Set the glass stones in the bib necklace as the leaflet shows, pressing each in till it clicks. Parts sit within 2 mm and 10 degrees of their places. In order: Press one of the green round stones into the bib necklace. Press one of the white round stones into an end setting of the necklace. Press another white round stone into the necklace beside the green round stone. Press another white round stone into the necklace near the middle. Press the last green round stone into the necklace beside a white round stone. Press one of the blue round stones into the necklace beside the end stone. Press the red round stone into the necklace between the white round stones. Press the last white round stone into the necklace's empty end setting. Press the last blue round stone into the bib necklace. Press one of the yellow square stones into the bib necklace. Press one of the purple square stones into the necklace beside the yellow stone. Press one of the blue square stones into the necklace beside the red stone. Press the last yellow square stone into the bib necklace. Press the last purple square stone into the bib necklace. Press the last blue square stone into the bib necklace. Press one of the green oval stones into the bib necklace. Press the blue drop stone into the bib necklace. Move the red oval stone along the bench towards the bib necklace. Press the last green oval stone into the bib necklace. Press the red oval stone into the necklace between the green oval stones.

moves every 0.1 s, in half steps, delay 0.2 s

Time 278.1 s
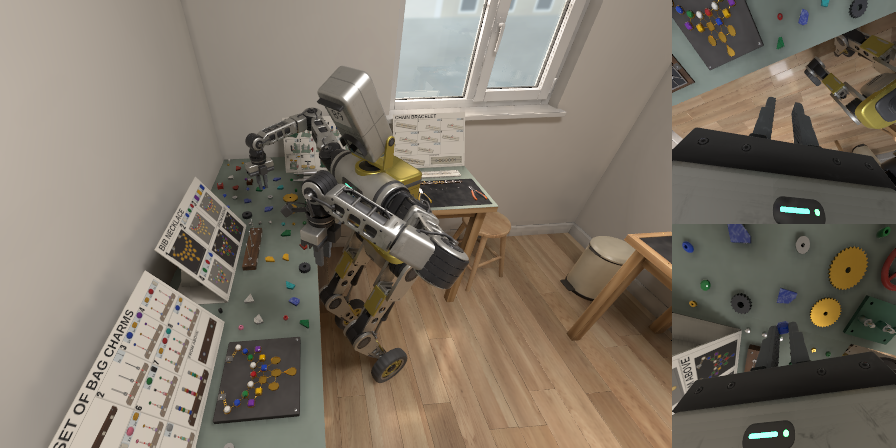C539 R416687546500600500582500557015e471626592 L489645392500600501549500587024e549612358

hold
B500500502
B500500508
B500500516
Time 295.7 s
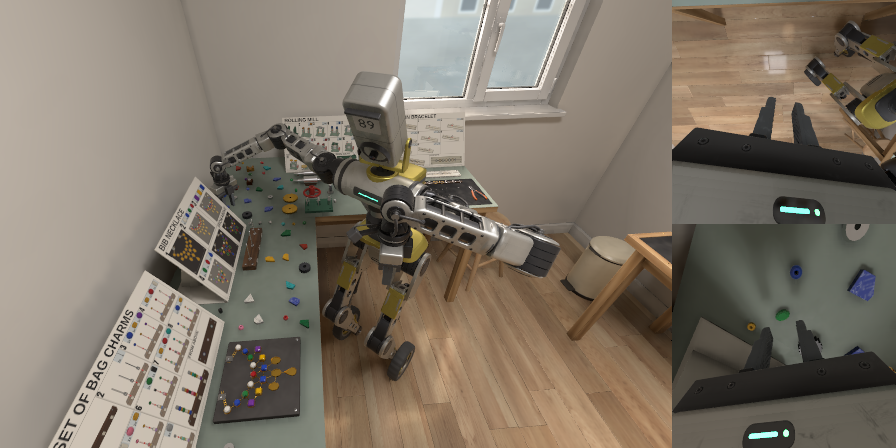C539 R374709541500600500551500586034e440630556 L528644376500600501517500598024e596612364

hold
R500500500
R500500500500500500500
R500502500
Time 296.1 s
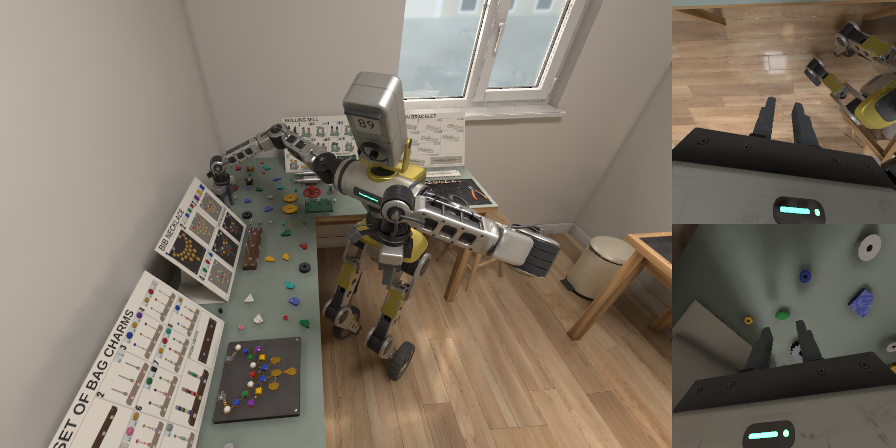C539 R374709541500600500537500593034e440630556 L528644376500600500517500598024e596612364

R500512500
R499524498
R499538498
R499544498
R500540500
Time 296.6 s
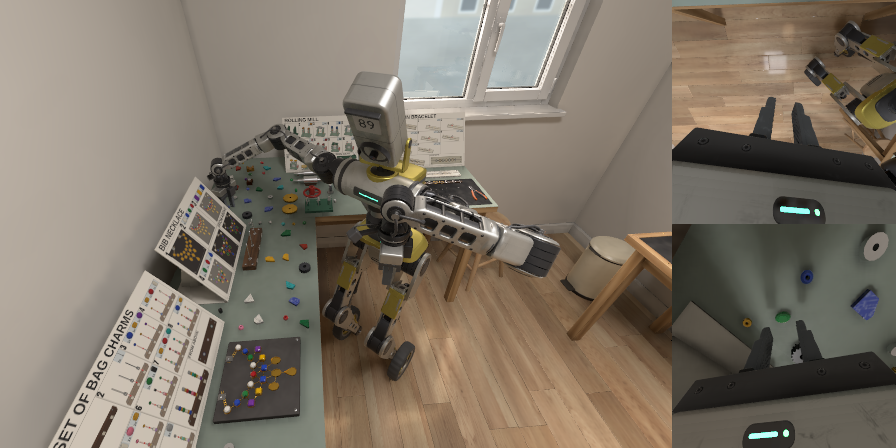C539 R374713541500600500537500593034e439631555 L528644376500600500517500598024e596612364

R500526500
R500512500
R500504500
hold
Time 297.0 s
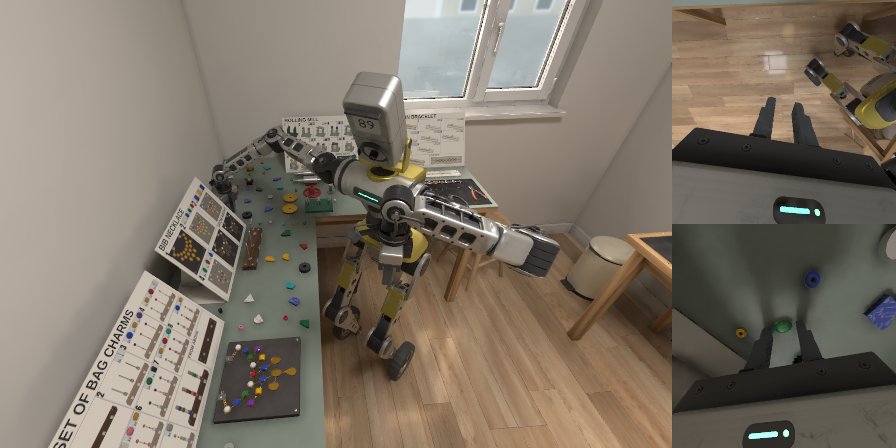C539 R374720541500600500537500593034e437633553 L528644376500600500517500598024e596612364

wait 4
R499500498
hold
hold
hold
R500500500500500500473
hold
